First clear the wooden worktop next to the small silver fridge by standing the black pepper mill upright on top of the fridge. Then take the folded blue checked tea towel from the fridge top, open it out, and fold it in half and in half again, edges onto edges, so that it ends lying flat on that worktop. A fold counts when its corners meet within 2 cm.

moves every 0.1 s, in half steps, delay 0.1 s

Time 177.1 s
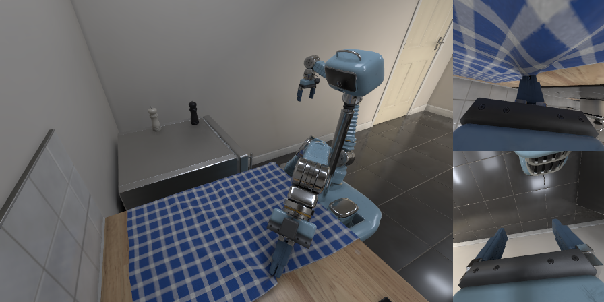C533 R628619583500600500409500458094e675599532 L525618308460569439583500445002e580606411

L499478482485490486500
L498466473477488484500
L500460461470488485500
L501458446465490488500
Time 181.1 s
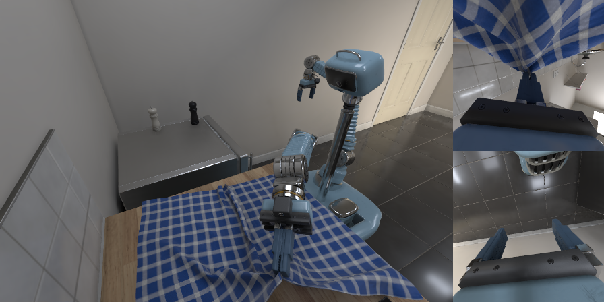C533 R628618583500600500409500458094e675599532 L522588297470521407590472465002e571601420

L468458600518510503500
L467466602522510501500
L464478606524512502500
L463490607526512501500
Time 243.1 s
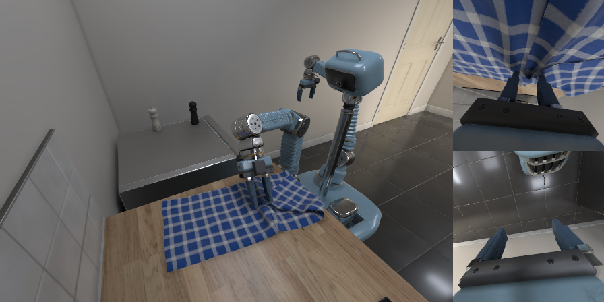C533 R628619583500600500409500458094e675599532 L525615357517579441596500528038e570594445

L502498499500498500490
hold
hold
L503496498
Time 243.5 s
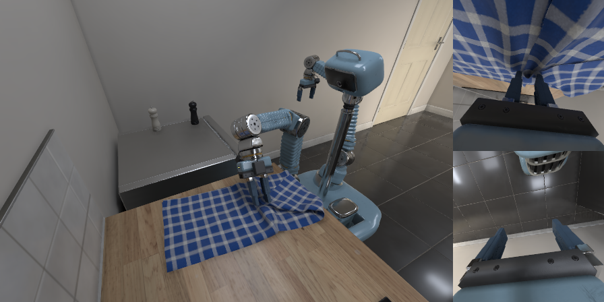C533 R628619583500600500409500458094e675599532 L525615357518579441596500529028e569594445

L502496499500500500491
hold
hold
L502498499500500500490
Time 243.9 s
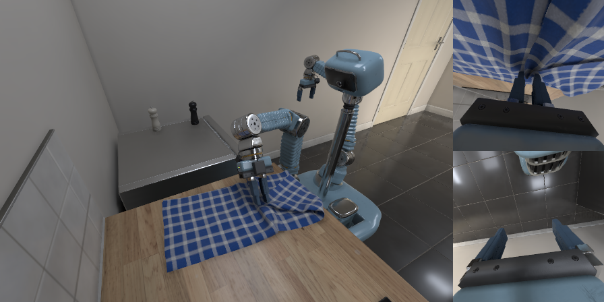C533 R628619583500600500409500458094e675599532 L525615357518578441596500529019e569594445

hold
hold
hold
L502498499500500500492
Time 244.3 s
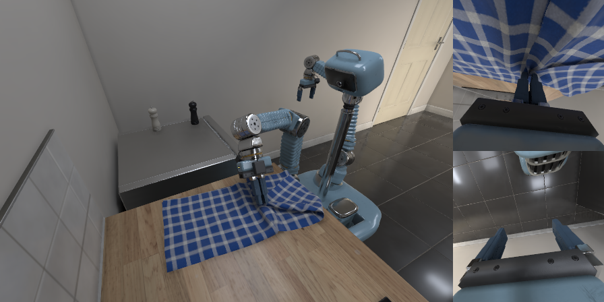C533 R628619583500600500409500458094e675599532 L525615357518578441596500529008e569594445

hold
hold
hold
L500498500
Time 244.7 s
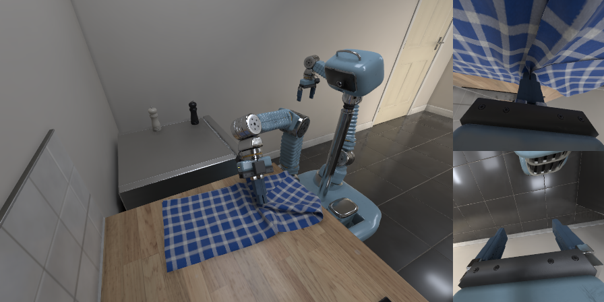C533 R628619583500600500409500458094e675599532 L525615357518578441596500529002e569594445

hold
hold
hold
hold
hold
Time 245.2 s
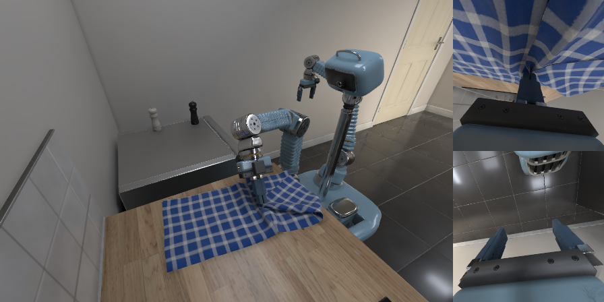C533 R628619583500600500409500458094e675599532 L525615357518578441596500529002e569594445

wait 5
Le495498507
Le485498518
Le479498524
Le476500526
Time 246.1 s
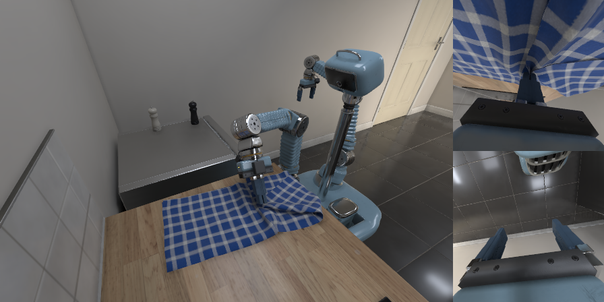C533 R628618583500600500409500458094e675599532 L525615357518578441596500529002e568593446

Le476500523
Le475502521
L505494501e482502520
L514480508499500505500e500500521
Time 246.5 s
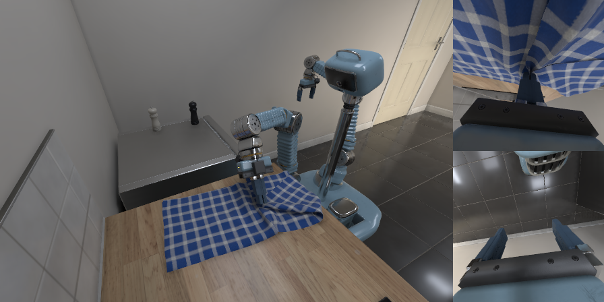C533 R628619583500600500409500458094e675599531 L525615357518578440596500529002e563593450

L525462515496500509500
L542440529493500516500
L559430538490500522500
L580434546487498526500
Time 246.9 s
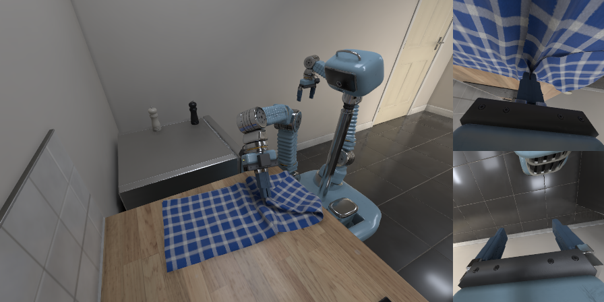C533 R628618583500600500409500458094e675599532 L529609360514578439596506529002e566593455

L594446547486496527500
L601460548484494528500
L606470547483494526500
L610482550482494524500
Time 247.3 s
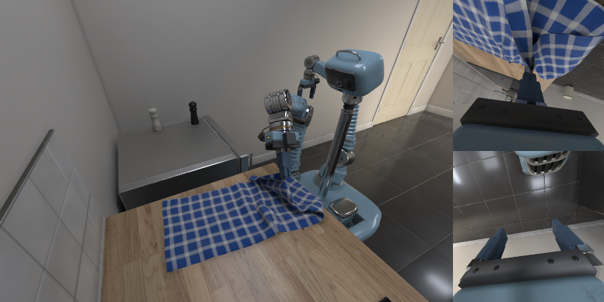C533 R628619583500600500409500458094e675599532 L545599369501573431592526529002e584594468

L611492549483492522500
L609504545486492520500
L608516544486492515500
L608526544486490512500
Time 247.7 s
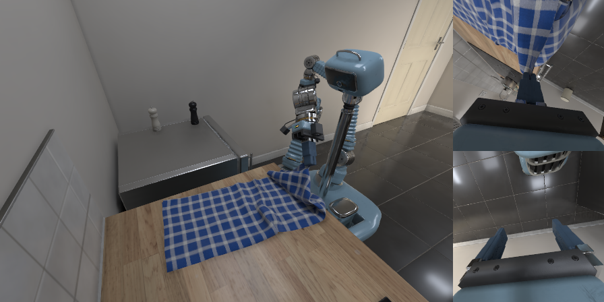C533 R628619583500600500409500458094e675599532 L567597379494563423586543529002e601601484

L607536542487490510500
L600550537492494507500
L591566530498498504500
L574586520507500500500e531552545
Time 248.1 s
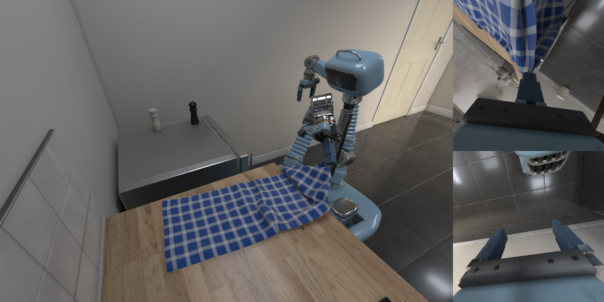C533 R628619583500600500409500458094e675599532 L589605388494556417581552529002e616617501

L551602508513504499500e522538529
L516608491515506498500
L491600480515506498500
L479580480512504497500
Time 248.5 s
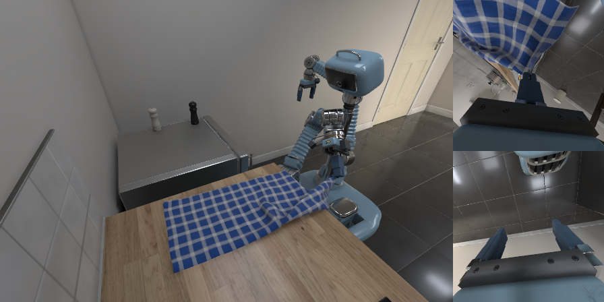C533 R628619583500600500409500458094e675599532 L598622390492560421581550530002e619622505

L481554483509504499500
L488526491504502500500
hold
L499500498
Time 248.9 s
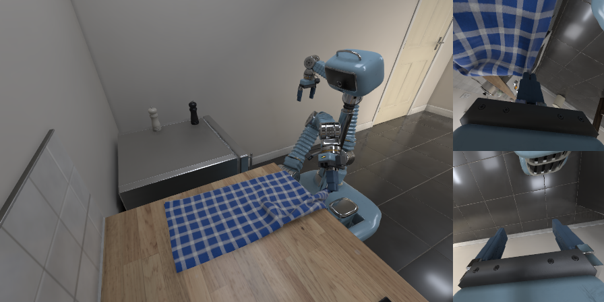C533 R628619583500600500409500458094e675599532 L594635387491565425583547531002e619621504

hold
hold
hold
hold
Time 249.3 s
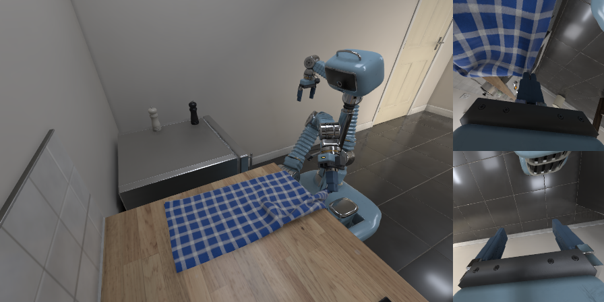C533 R628619583500600500409500458094e675599532 L594635387491565425583547531002e619621504

hold
hold
hold
hold
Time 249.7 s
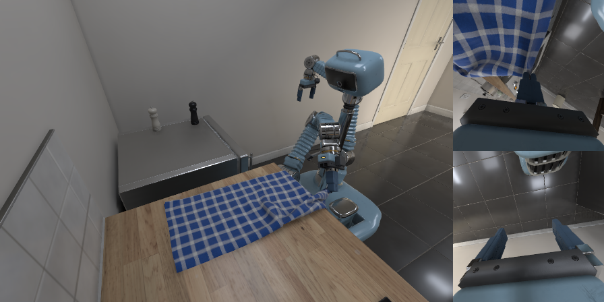C533 R628619583500600500409500458094e675599532 L594635387491565425583547531002e619621504

hold
hold
hold
hold
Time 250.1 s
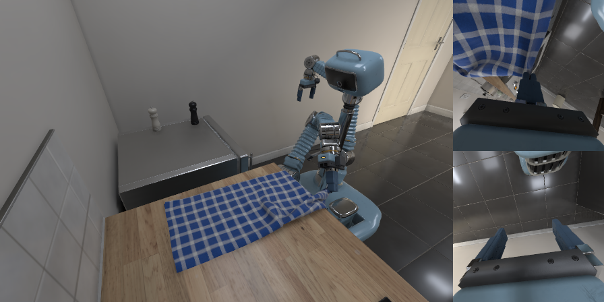C533 R628619583500600500409500458094e675599532 L594635387491565425583547531002e619621504

hold
hold
hold
hold
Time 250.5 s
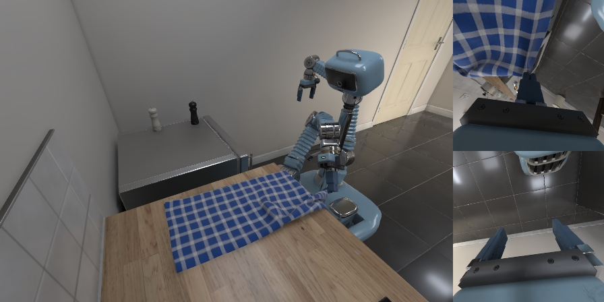C533 R628619583500600500409500458094e675599532 L594635387491565425583547531002e619621504

hold
hold
hold
hold
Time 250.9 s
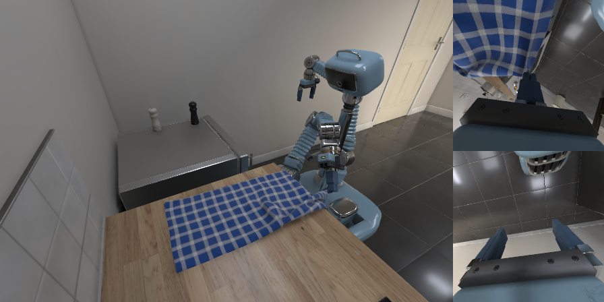C533 R628619583500600500409500458094e675599532 L594635387491565425583547531002e619621504

hold
hold
hold
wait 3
L499500498500500500512
